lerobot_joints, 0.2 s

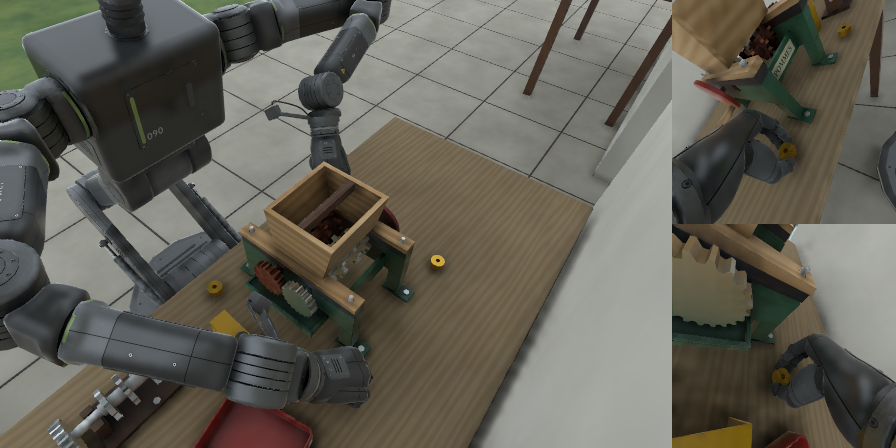R joints 101 33 -103 64 119 -49 -40, 653 -151 801, -1 -1 -100, 50 87 -1, 19, tips 16 29 124, 24 62 125, 5 64 126, -10 43 56, -22 42 51. L joints 117 63 -121 142 53 -48 53, 372 150 806, 0 -1 -100, -77 64 0, 18, tips 15 -31 124, 23 -65 125, 5 -63 125, -10 -43 56, -22 -42 50. Torso joints 176. Base. Camera 781 -344 1455, -39 53 -76, 78 62 3
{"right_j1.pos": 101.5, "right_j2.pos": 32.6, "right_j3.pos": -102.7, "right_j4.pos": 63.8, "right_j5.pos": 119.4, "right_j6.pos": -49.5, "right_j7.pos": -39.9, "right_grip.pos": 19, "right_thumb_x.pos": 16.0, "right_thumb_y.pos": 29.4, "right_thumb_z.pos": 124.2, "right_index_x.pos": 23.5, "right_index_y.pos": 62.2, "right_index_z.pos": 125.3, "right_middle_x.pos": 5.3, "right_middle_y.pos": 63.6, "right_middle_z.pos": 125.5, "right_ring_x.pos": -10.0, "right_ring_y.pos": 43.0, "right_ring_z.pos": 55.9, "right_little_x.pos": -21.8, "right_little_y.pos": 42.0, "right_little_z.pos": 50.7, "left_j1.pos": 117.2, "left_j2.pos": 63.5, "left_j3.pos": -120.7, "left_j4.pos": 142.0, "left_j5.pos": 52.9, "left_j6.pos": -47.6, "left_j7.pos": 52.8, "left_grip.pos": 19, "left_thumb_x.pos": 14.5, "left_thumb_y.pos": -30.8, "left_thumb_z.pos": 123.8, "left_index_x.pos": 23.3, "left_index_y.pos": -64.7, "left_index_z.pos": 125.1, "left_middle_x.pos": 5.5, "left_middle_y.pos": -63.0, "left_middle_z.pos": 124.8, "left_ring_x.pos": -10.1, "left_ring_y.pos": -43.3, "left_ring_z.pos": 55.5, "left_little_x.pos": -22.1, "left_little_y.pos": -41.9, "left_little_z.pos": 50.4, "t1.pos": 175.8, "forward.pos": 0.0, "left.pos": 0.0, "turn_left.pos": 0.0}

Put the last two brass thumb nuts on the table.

{"right_j1.pos": 100.8, "right_j2.pos": 32.5, "right_j3.pos": -102.6, "right_j4.pos": 63.7, "right_j5.pos": 119.1, "right_j6.pos": -49.1, "right_j7.pos": -40.1, "right_grip.pos": 3, "right_thumb_x.pos": 15.2, "right_thumb_y.pos": 48.3, "right_thumb_z.pos": 118.3, "right_index_x.pos": 22.1, "right_index_y.pos": 54.5, "right_index_z.pos": 123.0, "right_middle_x.pos": 5.9, "right_middle_y.pos": 51.3, "right_middle_z.pos": 120.6, "right_ring_x.pos": -10.2, "right_ring_y.pos": 43.2, "right_ring_z.pos": 55.8, "right_little_x.pos": -21.4, "right_little_y.pos": 42.0, "right_little_z.pos": 50.6, "left_j1.pos": 115.1, "left_j2.pos": 63.4, "left_j3.pos": -121.1, "left_j4.pos": 141.7, "left_j5.pos": 49.8, "left_j6.pos": -47.2, "left_j7.pos": 53.8, "left_grip.pos": 3, "left_thumb_x.pos": 17.7, "left_thumb_y.pos": -56.5, "left_thumb_z.pos": 113.7, "left_index_x.pos": 21.5, "left_index_y.pos": -50.9, "left_index_z.pos": 120.7, "left_middle_x.pos": 5.4, "left_middle_y.pos": -53.4, "left_middle_z.pos": 121.1, "left_ring_x.pos": -10.2, "left_ring_y.pos": -43.5, "left_ring_z.pos": 55.4, "left_little_x.pos": -21.4, "left_little_y.pos": -41.1, "left_little_z.pos": 51.1, "t1.pos": 176.0, "forward.pos": 0.0, "left.pos": 0.0, "turn_left.pos": 0.0}
